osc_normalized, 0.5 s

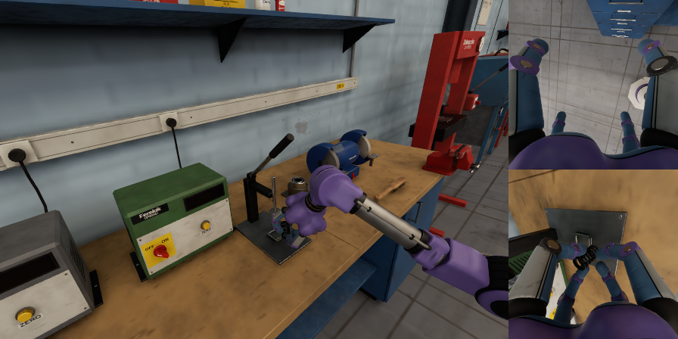R 732 -414 75, 49 -21 -85, -26 89 -38, 31, tips 0 -31 178, 20 0 173, 0 20 173, -29 3 177. L 466 414 379, 39 14 -91, 46 -89 6, 195, tips 0 110 179, 110 0 179, 0 -110 179, -110 0 179. Camera 507 169 589, 46 -79 -41, -88 -47 -8

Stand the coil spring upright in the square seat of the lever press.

[0.245, -0.113, -0.091, 0.002, -0.047, 0.002, 0.84, 0.000, 0.000, 0.000, 0.000, 0.000, 0.000, 0.000, 0.000, 0.000, 0.000, 0.000, 0.000, 0.000, 0.000, 0.000, 0.000, 0.000, 0.000, -1.00, 0.000, 0.000, 0.000, 0.000, 0.000, 0.000, 0.000, 0.000, 0.000, 0.000, 0.000, 0.000]
